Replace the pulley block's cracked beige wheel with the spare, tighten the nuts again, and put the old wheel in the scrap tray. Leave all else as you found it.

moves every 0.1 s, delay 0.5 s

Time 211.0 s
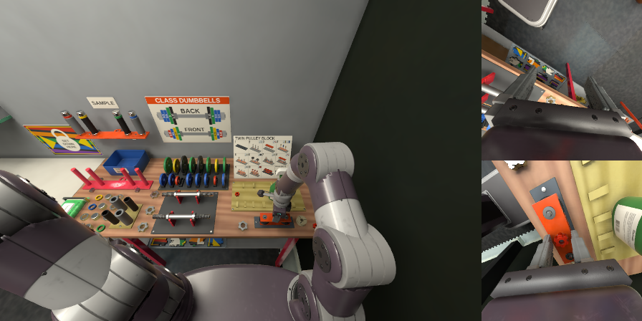C545 R543681338500600500516500599037e545562308 L400662285500600500410500457094e431544269

R485487512500484500500
R475494521500482500500
R467501529500482500500
R463506532500481500500
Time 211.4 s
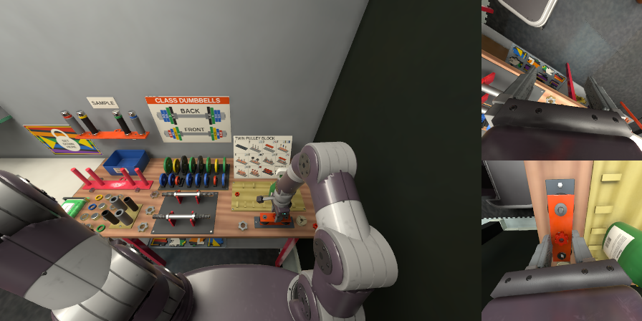C545 R543679338500600500483500599040e545561307 L400662285500600500410500457094e431544269

R462509532500481500500
R462512532500481500500
R462514532500481501500
R463516532501482501500
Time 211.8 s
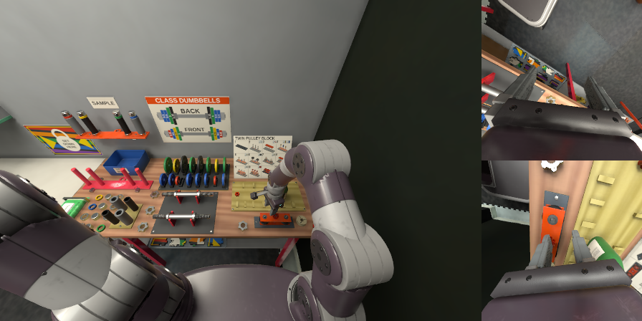C545 R534675345500600500460500592040e541559307 L400662285500600500410500457094e431544269

R463517531501481501500
R466515528501481501500
R470513526501481501500
R479510518501481501500
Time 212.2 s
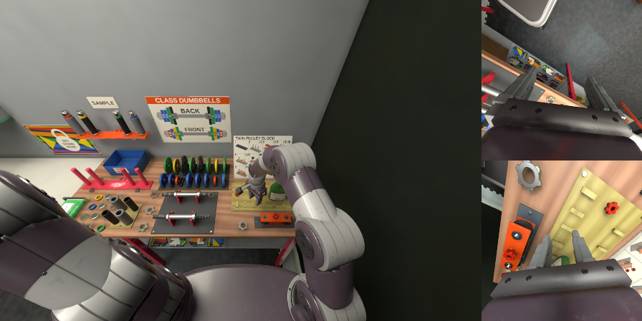C545 R518679360501600499435501576040e531569315 L400662285500600500410500457094e431544269

R488506510501483501500
R494502505501489501500
hold
hold
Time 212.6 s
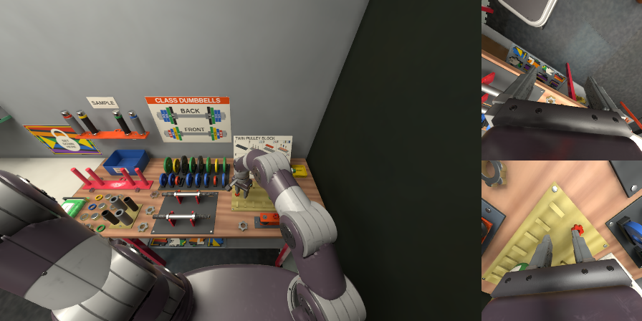C545 R502686373501600499416501554040e522583323 L400662285500600500410500457094e431544269

hold
hold
R502505499500502500500
R502511499500503500500
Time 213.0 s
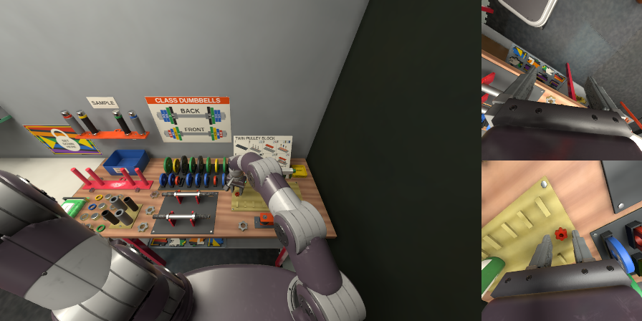C545 R497689378500600500406500535040e519591326 L400662285501600500410500457094e431544269

R501513499
R501512498
R501506499
R501502499
hold
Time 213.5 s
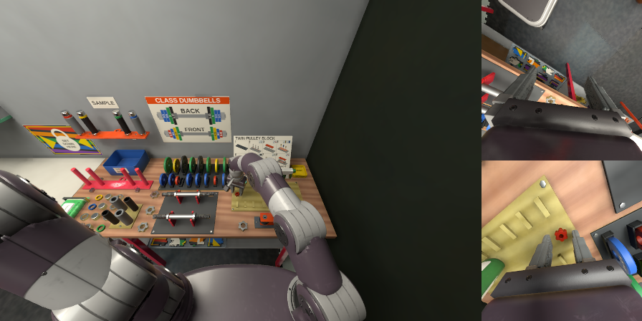C545 R497690378500600500407500537040e519592326 L400662285501600500410501457094e431544269

R501499499500500500460
hold
hold
hold
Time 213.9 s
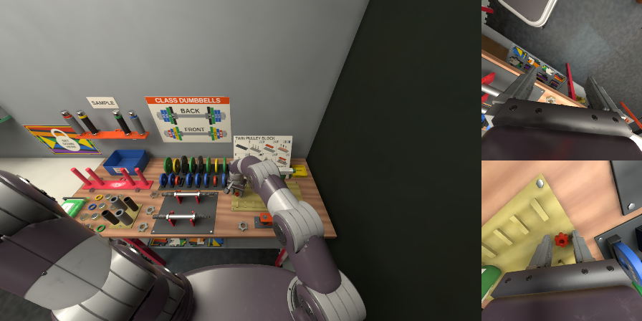C545 R497695378500600500407500538040e518595327 L400662285501600500410500457094e431544269

hold
hold
R501490499500498500500
R502481497500494500500
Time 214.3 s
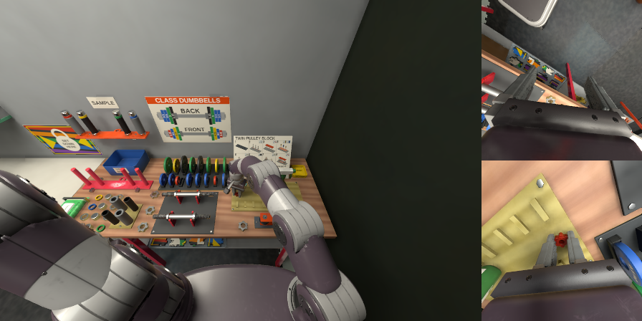C545 R497695377500600500407500538024e518595327 L400662285501600500410500457094e431544269

R509473489500489500500
R518469479500485500500
R526474469500484500500
R532481463499483500500
R535485459499483499500
R535486459499483499500
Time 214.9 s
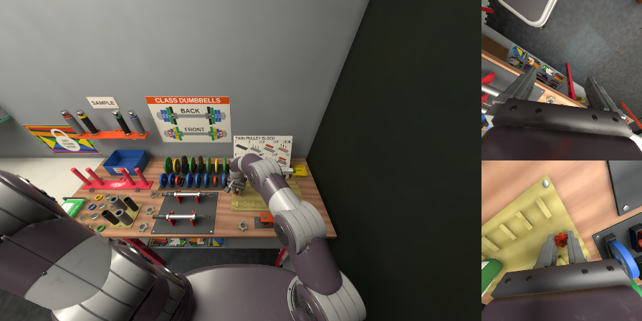C545 R498690376500600500405500532024e519592326 L400662285501600500410500457094e431544269

R536488457499483499500
R535491458499483499500
R532495463499483499500
R527499469499483499500
